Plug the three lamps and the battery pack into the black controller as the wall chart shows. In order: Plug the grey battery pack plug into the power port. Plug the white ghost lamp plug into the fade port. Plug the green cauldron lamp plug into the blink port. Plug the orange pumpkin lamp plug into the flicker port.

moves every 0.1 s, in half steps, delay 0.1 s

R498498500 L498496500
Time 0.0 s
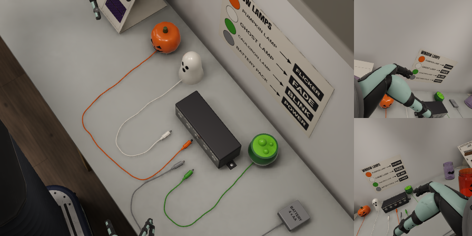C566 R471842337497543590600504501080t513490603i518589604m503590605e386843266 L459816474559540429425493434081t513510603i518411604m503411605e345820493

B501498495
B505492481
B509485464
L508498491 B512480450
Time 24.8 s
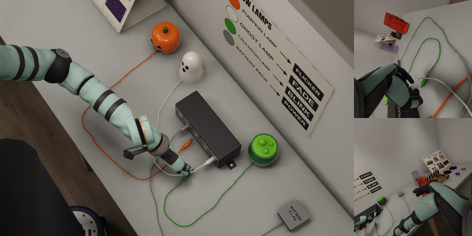C566 R472842291524543587596504471080t513490603i518589604m503590605e369843249 L502896395526593527429500571009t515476590i514445592m505463562e418840444

L497540514i500499500
L498530506
L500518500
L502506496
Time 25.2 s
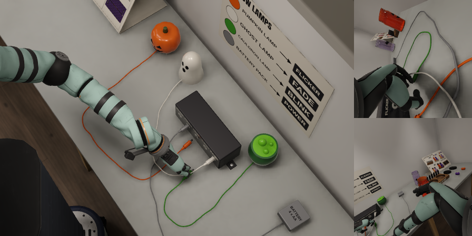C566 R472842292524543587596504471080t513490603i518589604m503590605e369843249 L502904396526593527429500571011t514477590i514444592m505463562e418841442

L506500494
L507496489
L511496487
L511498489
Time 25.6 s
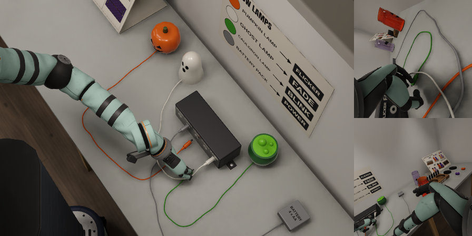C566 R472842291524543587596504471080t513490603i518589604m503590605e369843249 L505904394526593527429499571011t514477590i514444592m505463562e420841439

L509498489
L509500489
L507504491
L505510492i500499500
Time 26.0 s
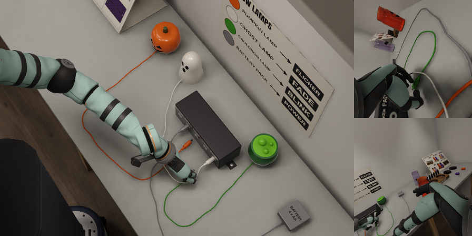C566 R472842291524543587596504471080t513490603i518589604m503590605e369843249 L507905391526593527429500571011t514477590i514445591m505463562e423841436

L501512492
L497510490
L495506492
L498504498
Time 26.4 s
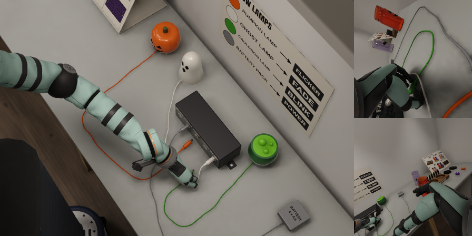C566 R472842292524543587596504471080t513490603i518589604m503590605e369843249 L507908390526593527429500571011t514477590i514444591m505463562e423841433

hold
L496502502500500500500
Li500499502
Lt500500501
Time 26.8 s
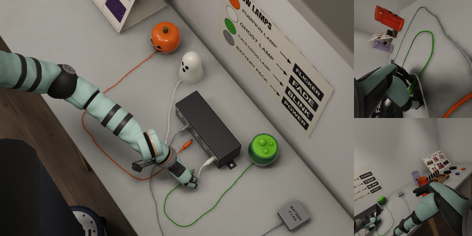C566 R472842291524543587596504471080t513490603i518589604m503590605e369843249 L507908389526593526429500571011t514477590i514444591m505463562e423841433

Lt500498500i500501501
L498500502t500495501i500504501
L498500502t501495500
Li500505500
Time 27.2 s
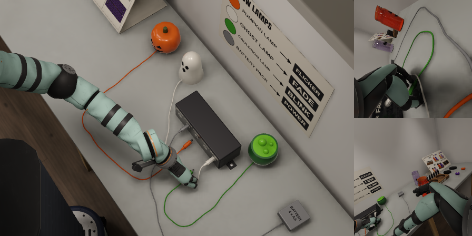C566 R472842291524543587596504471080t513490603i518589604m503590605e369843249 L507908389526593526429500571006t514474591i515447592m505463562e423841433

Li500505500
Lt500499500i501505500
Lt500503500i500500501
Lt500499499i500503499m500500499
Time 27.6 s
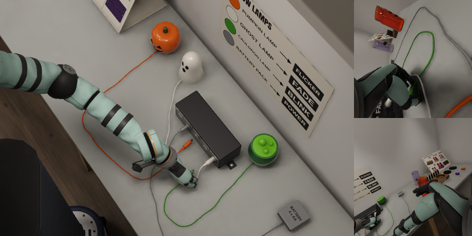C566 R472842291524543587596504471080t513490603i518589604m503590605e369843249 L507908389526593526429500571003t515473591i515450591m505463562e423841433

Lt501495497i501506497m500500497
Lt501492497i502508497
Li501507497m500500497
Lm500500497
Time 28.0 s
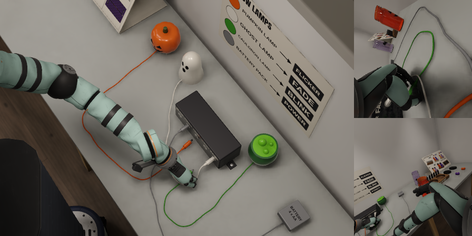C566 R472842291524543587596504471080t513490603i518589604m503590605e369843249 L508908389526593526429500571002t515472590i516452591m505463560e423841433

L496498502t501493497
L498486504m500500497
L498476504i501507497
L498480502t500495498i501505498m500500498
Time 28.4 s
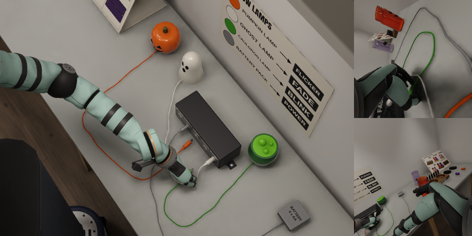C566 R472842291524543587596504471080t513490603i518589604m503590605e369843249 L507906390526593527429500571002t515472590i515452591m505463556e423841434

Lt500497499i501503499m500500498
hold
Li500504498
L498492500i500504498
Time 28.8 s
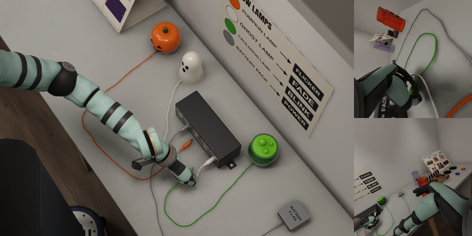C566 R472842291524543587596504471080t513490603i518589604m503590605e369843249 L507905390526593527429500571002t515472590i516452592m506463554e423841434

L496462504500502498500
L493436514498506498500
L479448543498508500500t500496499m500500501
L467472572498510500500i501505498
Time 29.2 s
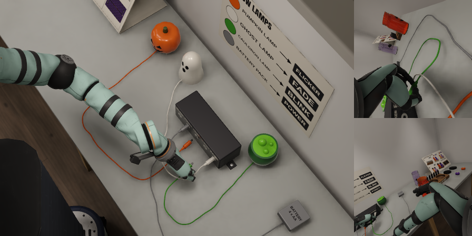C566 R472842291524543587596504471080t513490603i518589604m503590605e369843249 L506896392528593525432501573002t515472590i515452592m506463554e422840439

L460486589498510498500t500494498i501506497m500499499
L458496593498510498500
L458498593498512498500t501493497i501507496
L460500591498510500500t501492497i501508496
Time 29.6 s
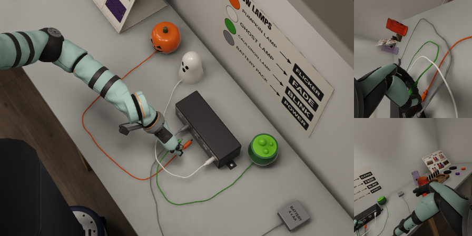C566 R472842292524543587596504471080t513490603i518589604m503590605e369843249 L497894413531593521438503579002t514472590i515452592m505462553e411833461

L471508580498508500500
L486518567498506500500
L505520548500504500500t501495498i501506497
L518518527t501497499i501504498
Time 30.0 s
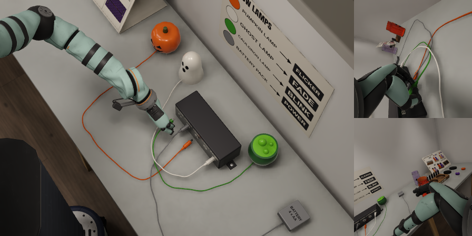C566 R472842292524543587596504471080t513490603i518589604m503590605e369843249 L494898428532593519442504582002t515472590i515452592m506462553e409826469

L519510515m500500501
L515502511
L509498507t500496498m500501501
hold
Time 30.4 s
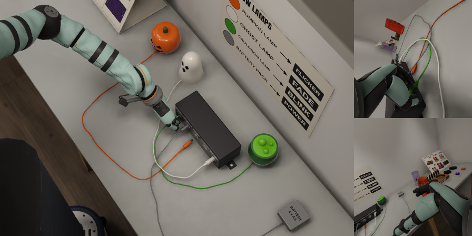C566 R472842292524543587596504471080t513490603i518589604m503590605e369843249 L497900430532593519442504582003t516472591i516452592m505462554e413824468

hold
L500496502t500495498i501505497
Lt500492497i501507496
Lt500487493i502512492
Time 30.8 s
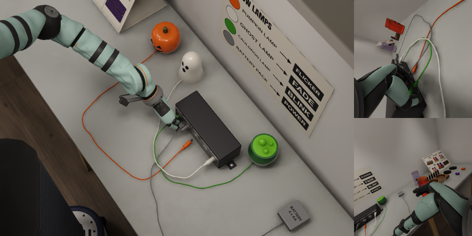C566 R472842292524543587596504471080t513490603i518589604m503590605e369843249 L497900430532593519442504582002t515472590i516452592m506463554e413824468

L500496504t502480488i504518487
Li504519486m500500499
L502496504t502480488
L502498506m500499499
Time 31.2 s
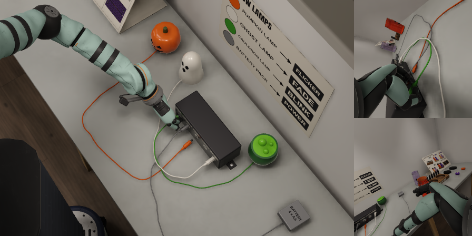C566 R472842291524543587596504471080t513490603i518589604m503590605e369843249 L497900430532593519442504582001t515471590i516452592m506463554e413824468

L503498508
L505496510
L507496510
L507496512
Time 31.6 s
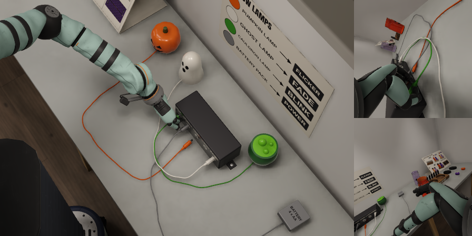C566 R472842291524543587596504471080t513490603i518589604m503590605e369843249 L498900431532593519443503582001t516470590i516452592m506462553e414824467

L509496513
L511496515
L513496515
L513496515
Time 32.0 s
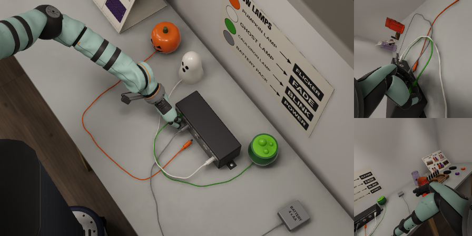C566 R472842291524543587596504471080t513490603i518589604m503590605e369843249 L499900432533593519443503582000t516470589i516452592m506462553e414823467

L513496515
hold
hold
hold
